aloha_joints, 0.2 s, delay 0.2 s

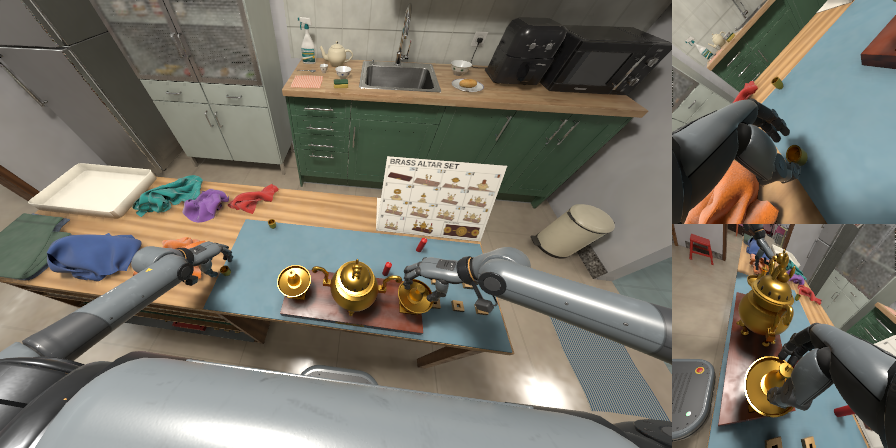R joints 19 85 -55 129 87 -30 -19, 380 -197 165, -17 12 -98, 52 86 1, 47, tips 17 14 124, 26 77 124, 6 78 124, -13 42 59. L joints -19 61 -14 102 59 -30 -7, 428 440 74, -1 0 -100, -96 29 0, 46, tips 17 -16 124, 26 -78 125, 6 -78 125, -13 -40 67. Torso joints 806. Base. Camera 124 9 772, 60 7 -80, 11 -99 0
[-0.339, 1.072, -0.244, 1.787, 1.024, -0.515, -0.121, 0.48, 0.017, -0.016, 0.124, 0.026, -0.078, 0.125, 0.006, -0.078, 0.125, -0.013, -0.040, 0.067, 0.323, 1.484, -0.960, 2.256, 1.514, -0.518, -0.338, 0.49, 0.017, 0.014, 0.124, 0.026, 0.077, 0.124, 0.006, 0.078, 0.124, -0.013, 0.042, 0.059, 0.806, 0.000, 0.000, 0.000]

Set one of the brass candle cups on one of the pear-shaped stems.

[-0.335, 1.071, -0.249, 1.782, 1.028, -0.513, -0.129, 0.48, 0.017, -0.016, 0.124, 0.027, -0.078, 0.125, 0.006, -0.078, 0.125, -0.013, -0.040, 0.066, 0.393, 1.580, -0.856, 2.311, 1.685, -0.607, -0.389, 0.41, 0.017, 0.019, 0.124, 0.027, 0.075, 0.124, 0.006, 0.074, 0.124, -0.013, 0.041, 0.066, 0.805, 0.000, 0.000, 0.000]
